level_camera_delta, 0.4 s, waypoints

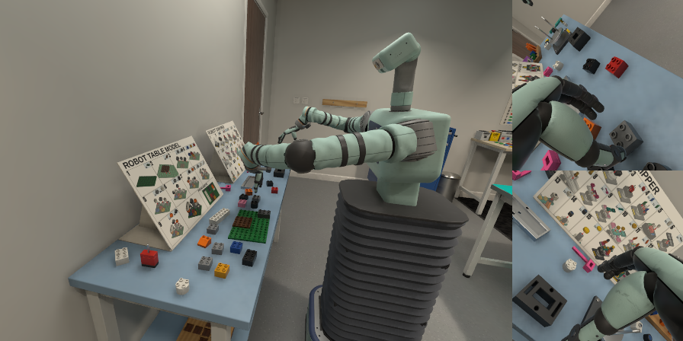R 197 301 1309, 0 100 0, -98 0 21, 81, tips 13 -10 103, 18 89 104, 3 90 105. L 27 415 949, 1 100 0, -26 0 -97, 46, tips 13 -10 105, 18 -68 105, 4 -68 105. Base. Camera 483, 2 33 94, 100 -5 0

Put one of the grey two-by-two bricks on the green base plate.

R500500500500500500500t500500500i500500500m500500500 L498510508500500501499t500500500i500500500m500499500 B500500500
